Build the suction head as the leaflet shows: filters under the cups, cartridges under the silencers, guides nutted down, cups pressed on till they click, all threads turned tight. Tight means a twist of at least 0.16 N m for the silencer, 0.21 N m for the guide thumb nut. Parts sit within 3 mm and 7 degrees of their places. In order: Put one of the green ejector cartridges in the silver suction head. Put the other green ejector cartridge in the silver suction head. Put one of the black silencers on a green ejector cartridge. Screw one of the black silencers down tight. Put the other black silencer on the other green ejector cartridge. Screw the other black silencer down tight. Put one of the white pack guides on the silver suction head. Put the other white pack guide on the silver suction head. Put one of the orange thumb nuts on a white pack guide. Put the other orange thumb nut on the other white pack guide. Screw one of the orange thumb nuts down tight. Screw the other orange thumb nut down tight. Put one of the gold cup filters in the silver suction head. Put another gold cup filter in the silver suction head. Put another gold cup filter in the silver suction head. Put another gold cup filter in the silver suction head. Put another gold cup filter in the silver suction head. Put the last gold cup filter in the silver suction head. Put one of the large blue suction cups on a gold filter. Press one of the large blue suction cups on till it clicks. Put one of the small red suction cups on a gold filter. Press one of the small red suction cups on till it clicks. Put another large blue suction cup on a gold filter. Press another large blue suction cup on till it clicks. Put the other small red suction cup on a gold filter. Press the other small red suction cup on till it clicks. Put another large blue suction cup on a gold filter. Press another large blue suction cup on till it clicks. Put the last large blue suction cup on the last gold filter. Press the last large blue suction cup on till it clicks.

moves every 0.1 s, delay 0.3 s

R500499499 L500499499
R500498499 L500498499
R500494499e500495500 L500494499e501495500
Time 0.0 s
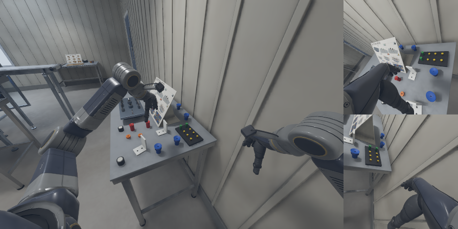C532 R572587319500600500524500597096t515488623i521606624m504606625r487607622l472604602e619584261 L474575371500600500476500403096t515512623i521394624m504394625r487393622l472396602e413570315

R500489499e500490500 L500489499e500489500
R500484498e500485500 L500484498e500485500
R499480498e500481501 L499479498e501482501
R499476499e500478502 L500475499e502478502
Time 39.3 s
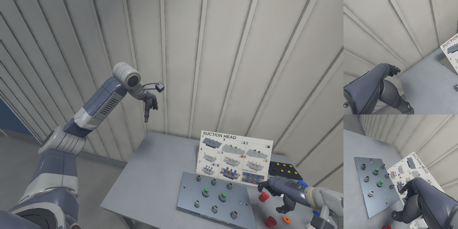C532 R600628298498600502463497593036t515512625i515581626m506544574r490541566l478539559e606617208 L474575371500600500476500403096t515512623i521394624m504394625r487393622l472396602e412570315

R548499475500505500500e502492487
R548500474500506500500e503490489
R548500474499506499500e505489491
R548499474499506499500e507488494
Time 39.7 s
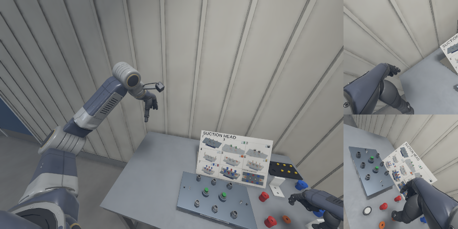C532 R622627287498600502471498596036t515512625i515581626m506544574r490541566l478539559e605614201 L474574371500600500476500403096t515512623i521394624m504394625r487393622l472396602e412569316

R548499475499506500500e509487495
R548499475500506500500e510486497
R548499474500506499500e511485498
R547500474499506499500e512484500
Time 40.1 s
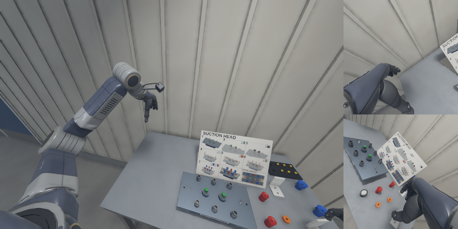C532 R644627276498600501480499598036t515512625i515581626m506544574r490541566l478539559e608609198 L474575371500600500476500403096t515512623i521394624m504394625r487393622l472396602e412569316

R546503475499506499500e513483503
R542514478500505499500
R535527481500506499500
R521541488499506499500
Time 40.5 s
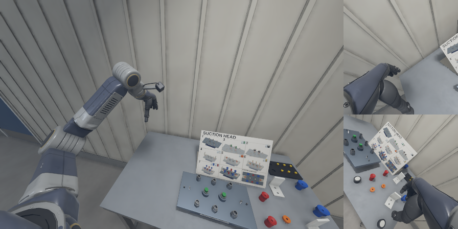C532 R665628265498600501489499599036t515512625i515581626m506544574r490541566l478539559e613602198 L474574371500600500476500403096t515512623i521394624m504394625r487393622l472396602e412569316

R508550495499506499500
R500554499499506499500e488520504
R498555500500506499500e488519504
R498554499500506499500
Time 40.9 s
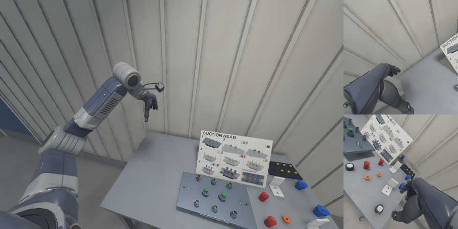C532 R676645260499600501498499600036t515512625i515581626m506544574r490541566l478539559e613605201 L474574372500600500476500403096t515512623i521394624m504394625r487393622l472396602e412569316

R498552499500505499500
R499543500500504499500
R499531499499503499500
R499516499
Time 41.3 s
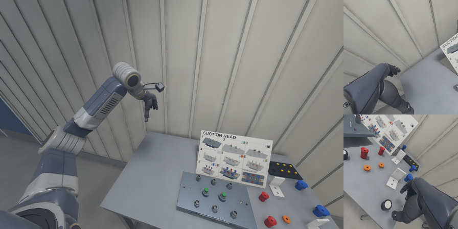C532 R676669260499600500506500600036t515512625i515581626m506544574r490541566l478539559e608613204 L474574371500600500476500403096t515512623i521394624m504394625r487393622l472396602e412569316

hold
hold
hold
hold
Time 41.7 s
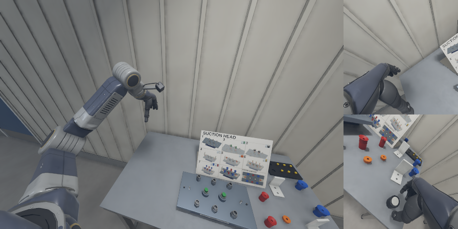C532 R676678259500600499509501600036t515512625i515581626m506544574r490541566l478539559e607615206 L474574371500600500476500403096t515512623i521394624m504394625r487393622l472396602e412569316

hold
R498499500
hold
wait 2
R498512499t500508500i500492500
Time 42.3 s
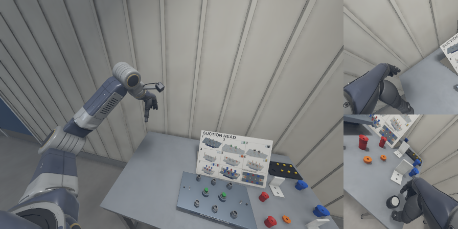C532 R676678260500600499509501600036t515512625i515581626m506544574r490541566l478539559e607615206 L474574371500600500476500403096t515512623i521394624m504394625r487393622l472396602e412569316

R497524499t500512500i500488500
R497518500t500511500i500487500
Rt500510499i500493499
Rt500502499i500495499
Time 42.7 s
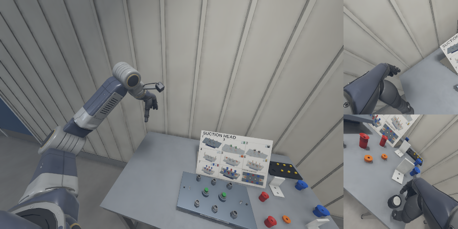C532 R675684260500600499509501600026t515518625i515575626m506544574r490541566l478539559e606616208 L474574371500600500476500403096t515512623i521394624m504394625r487393622l472396602e412569316

Rt501510497i502488497m500500498r500500498l501500499
Rt501517496i503481495m500500497r500500497l501500497
Rt502520495i503479494m500500497
Rt502521495m500500497r500500497l501500497
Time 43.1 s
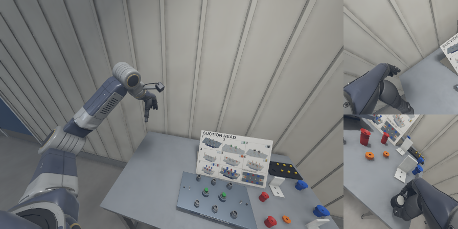C532 R675685260500600499509501600021t515522625i515571626m506544574r490541566l478539559e606616209 L474574371500600500476500403096t515512623i521394624m504394625r487393622l472396602e412569316

R499497500m500500497r500500497
R498488500t501521495m500500497l500500498
R495478501500499500500m500500497r500500497l500500498e498498489
R483472506501493500500e496499487
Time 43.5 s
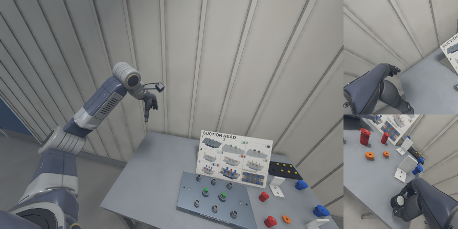C532 R675685260500600499509501600019t515522624i515569625m506544569r490541561l479539555e606616209 L474574371500600500476500403096t515512623i521394624m504394625r487393622l472396602e412569316

R471470513501486500500m500500497r500501497l500501498e493501489
R461477519500483500500e492505494
R456486521500482500500m500500497r499501498l500501498e491508497
R455491522500482501500
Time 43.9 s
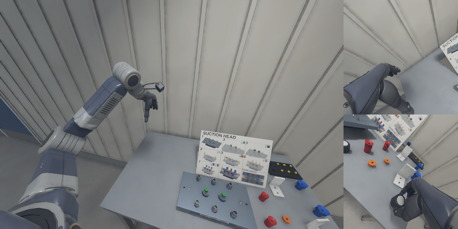C532 R669674263500600500498500600019t515522624i515569625m506544566r491541558l479540553e604617204 L474574371500600500476500403096t515512623i521394624m504394625r487393622l472396602e412569316

R455491522500482501500
R455491522500482500500m500501499r500502499l500501499
R455491522500482500500e496504504
R455491522500482501500e499502505
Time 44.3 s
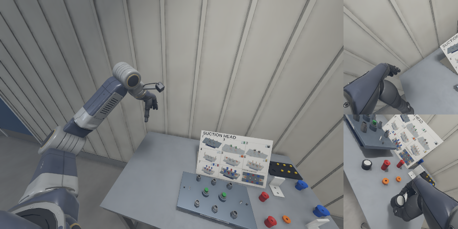C532 R649669273500600500471500596019t515522624i515569625m506544563r490541556l478541551e599620203 L474574371500600500476500403096t515512623i521394624m504394625r487393622l472396602e412569316

R455491522500482501500e501503507
R455491522500482501500e502503509
R455491522501482501500e503501511
R455491521501482501500e505500513
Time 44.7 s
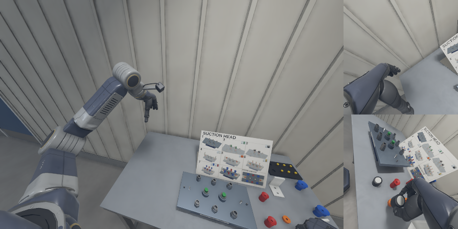C532 R630665283501600499446501584020t515522624i515569625m506545563r490543556l478542550e598622205 L474574371500600500476500403096t515512623i521394624m504394625r487393622l472396602e412569316

R455491521500482500500e507500516
R455491522500483500500e509499519
R456491522500483500500
R456491521500482501500
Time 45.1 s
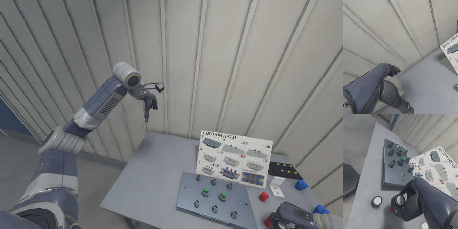C532 R610661293500600500425500566020t515522624i515569625m506545563r490543556l478542550e600623210 L474574371500600500476500403096t515512623i521394624m504394625r487393622l472396602e412569316

R456491521500482501500
R456491522501483500500
R456491522501483500500e510491535
R455491521500482501500e509489539
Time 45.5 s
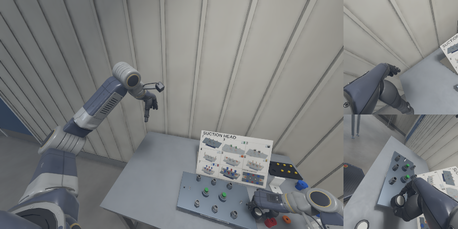C532 R590657302500600499410501543020t515522624i515569625m506545563r490543556l478542550e604621221 L474574371500600500476500403096t515512623i521394624m504394625r487393622l472396602e412569315

R456492521500482500500e505489543
R456491521501482500500e501489545
R455491521501483501500e497488547
R455493522501483501500e492487548
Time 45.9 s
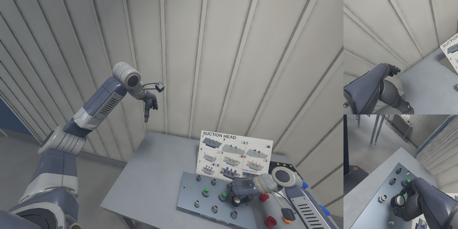C532 R570654312501600499401501517020t515522624i515569625m506545563r490543556l478542550e607617238 L474575371500600500476500403096t515512623i521394624m504394625r487393622l472396602e412569315

R458496521501483500500
R469504514500487500500
R482510507500493500500
R493507503
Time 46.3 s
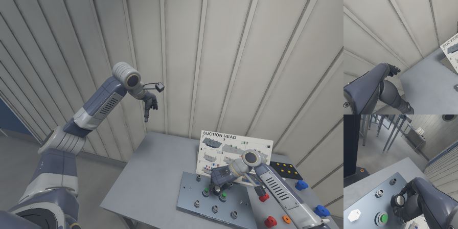C532 R551651322500600500401500490020t515522624i515569625m506545563r490543556l478542550e604612258 L474574371500600500476500403096t515512623i521394624m504394625r487393622l472396602e412569315

R499502499501499501500
R501500498
hold
hold
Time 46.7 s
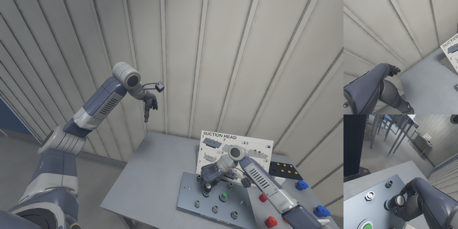C532 R546654324500600500401500483020t515522624i515569625m506545563r490543556l478542550e601611263 L474574371500600500476500403096t515512623i521394624m504394625r487393622l472396602e413569315

hold
hold
hold
R501500498
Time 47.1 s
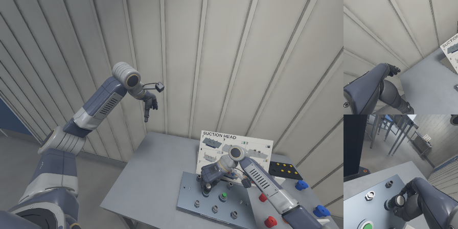C532 R546654324500600500402500483020t515522624i515569625m506545563r490543556l478542550e601611263 L474575371500600500476500403096t515512623i521394624m504394625r487393622l472396602e413569315

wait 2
R500499499
R500500499
R500501499
R499502499
R499502499
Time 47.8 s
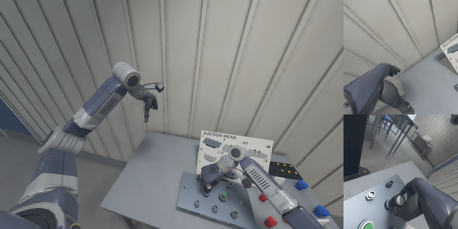C532 R546654324500600500401500483020t515522624i515569625m506545563r490543556l478542550e601611263 L474574371500600500476500403096t515512623i521394624m504394625r487393622l472396602e413569315

R500503498
R500504498
R500504499
R500504499
